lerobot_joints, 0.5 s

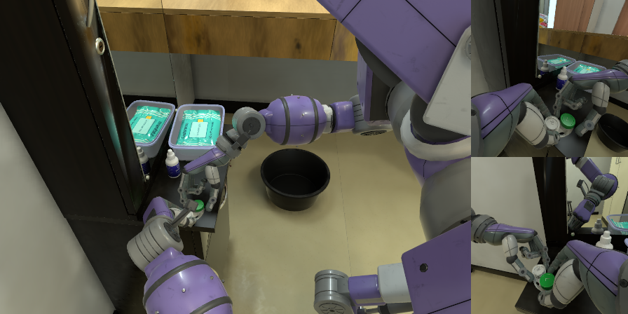R joints 30 43 -3 112 68 -48 20, 483 -201 16, -1 64 -77, 100 1 0, 22, tips 15 21 124, 15 73 126, 6 43 74, -10 40 66. L joints 73 8 -51 82 57 -52 20, 506 -167 15, -37 -53 -77, -82 57 0, 14, tips 16 -26 125, 15 -68 126, 7 -44 65, -10 -42 58. Torso joints 203. Camera 314 318 661, 11 -73 -68, -99 -13 -2
{"right_j1.pos": 29.7, "right_j2.pos": 42.8, "right_j3.pos": -3.0, "right_j4.pos": 111.7, "right_j5.pos": 67.6, "right_j6.pos": -47.8, "right_j7.pos": 20.5, "right_grip.pos": 23, "right_thumb_x.pos": 15.2, "right_thumb_y.pos": 21.0, "right_thumb_z.pos": 124.4, "right_index_x.pos": 15.0, "right_index_y.pos": 73.3, "right_index_z.pos": 125.7, "right_middle_x.pos": 6.1, "right_middle_y.pos": 43.1, "right_middle_z.pos": 73.5, "right_ring_x.pos": -10.0, "right_ring_y.pos": 40.5, "right_ring_z.pos": 65.7, "left_j1.pos": 73.2, "left_j2.pos": 7.7, "left_j3.pos": -51.0, "left_j4.pos": 82.2, "left_j5.pos": 56.7, "left_j6.pos": -52.4, "left_j7.pos": 20.5, "left_grip.pos": 15, "left_thumb_x.pos": 15.7, "left_thumb_y.pos": -26.2, "left_thumb_z.pos": 124.5, "left_index_x.pos": 14.6, "left_index_y.pos": -67.5, "left_index_z.pos": 125.7, "left_middle_x.pos": 6.8, "left_middle_y.pos": -43.9, "left_middle_z.pos": 64.9, "left_ring_x.pos": -9.9, "left_ring_y.pos": -42.3, "left_ring_z.pos": 57.9, "t1.pos": 202.9}

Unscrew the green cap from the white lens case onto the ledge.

{"right_j1.pos": 19.8, "right_j2.pos": 12.8, "right_j3.pos": 2.4, "right_j4.pos": 128.8, "right_j5.pos": 8.3, "right_j6.pos": -56.5, "right_j7.pos": 60.5, "right_grip.pos": 23, "right_thumb_x.pos": 14.9, "right_thumb_y.pos": 21.1, "right_thumb_z.pos": 124.4, "right_index_x.pos": 15.3, "right_index_y.pos": 72.7, "right_index_z.pos": 125.6, "right_middle_x.pos": 6.1, "right_middle_y.pos": 43.2, "right_middle_z.pos": 73.7, "right_ring_x.pos": -10.0, "right_ring_y.pos": 40.5, "right_ring_z.pos": 65.8, "left_j1.pos": 73.2, "left_j2.pos": 7.7, "left_j3.pos": -51.0, "left_j4.pos": 82.3, "left_j5.pos": 56.6, "left_j6.pos": -52.5, "left_j7.pos": 20.7, "left_grip.pos": 0, "left_thumb_x.pos": 16.3, "left_thumb_y.pos": -33.0, "left_thumb_z.pos": 123.4, "left_index_x.pos": 15.2, "left_index_y.pos": -61.2, "left_index_z.pos": 124.5, "left_middle_x.pos": 6.8, "left_middle_y.pos": -44.2, "left_middle_z.pos": 64.4, "left_ring_x.pos": -9.9, "left_ring_y.pos": -42.3, "left_ring_z.pos": 57.5, "t1.pos": 202.2}
